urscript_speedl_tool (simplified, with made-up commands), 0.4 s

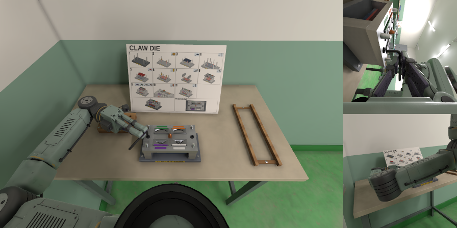R -106 425 285, 87 -1 -49, 5 -99 11, 6. Base. Head 0 49. Camera 547, 0 76 66, 100 0 0

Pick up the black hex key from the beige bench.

speedl(in_tool([0.003, -0.009, 0.001, 0.01, 0.00, 0.00]), a=5)
rq_move(255)
set_base([0.000, 0.000, 0.000])
set_head([0.00, 0.00])
